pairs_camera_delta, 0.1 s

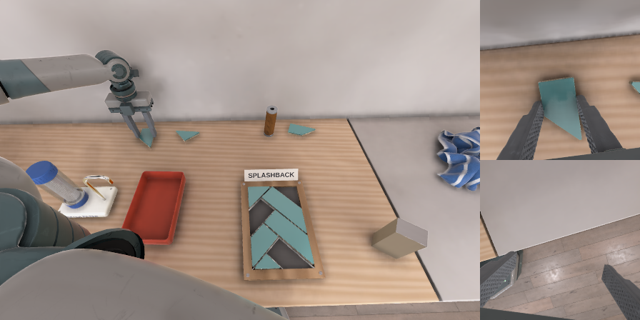R 690 150 270, 0 62 79, 91 32 -25, 128. L -355 -100 780, 0 62 79, 100 -6 5, 50. Base. Head 24 52. Camera 576, 0 -61 -79

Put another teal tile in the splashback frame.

R: position x=+0 y=+0 z=+0 rotation rx=+0.1 ry=+0.0 rz=+0.0 | L: position x=+12 y=-9 z=-27 rotation rx=-0.1 ry=+0.9 rz=+1.2 grip=-10 | base forward=+0 left=+0 turn_left=+0.0
